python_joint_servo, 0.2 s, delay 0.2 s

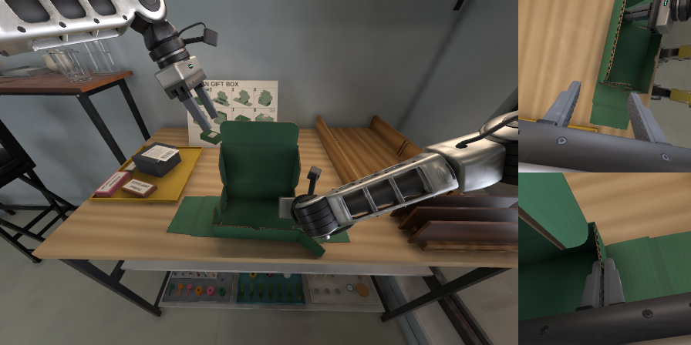R joints 95 29 -123 123 -151 77 -64, 458 -107 46, 71 -3 -70, -5 -100 0, 2. L joints 117 30 -106 70 130 -84 -55, 521 118 282, -2 -37 -93, -100 5 0, 60. Torso joints 386. Base. Head 0 40. Camera 124 0 449, 77 0 -64, 0 -100 0
right.servo_j([1.650, 0.515, -2.142, 2.147, -2.628, 1.338, -1.117])
right.gripper.move(0.002)
left.servo_j([2.041, 0.531, -1.846, 1.226, 2.274, -1.465, -0.960])
left.gripper.move(0.060)
torso.move(0.386)
base.move(0.000, 0.000, 0.000)
head.move(-0.001, 0.700)

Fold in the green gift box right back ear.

right.servo_j([1.647, 0.515, -2.144, 2.132, -2.610, 1.315, -1.131])
right.gripper.move(0.000)
left.servo_j([2.012, 0.388, -1.842, 1.221, 2.270, -1.373, -0.859])
head.move(0.001, 0.699)
